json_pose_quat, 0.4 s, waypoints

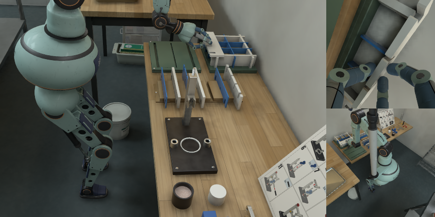R 565 85 864, 90 -3 -44, 44 -2 90, 18, tips 0 -16 147, 14 12 148, -13 12 148. Base. Camera 156 -1203 1556, 14 76 -64, 99 -12 7
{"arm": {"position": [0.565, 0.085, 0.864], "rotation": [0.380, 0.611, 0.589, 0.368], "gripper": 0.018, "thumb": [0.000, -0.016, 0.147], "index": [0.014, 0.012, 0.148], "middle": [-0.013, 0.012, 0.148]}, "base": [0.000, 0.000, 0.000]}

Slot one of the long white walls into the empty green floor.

{"arm": {"position": [0.565, 0.085, 0.865], "rotation": [0.377, 0.613, 0.592, 0.363], "gripper": 0.000, "thumb": [0.000, -0.015, 0.147], "index": [0.007, 0.004, 0.146], "middle": [-0.005, 0.003, 0.146]}}
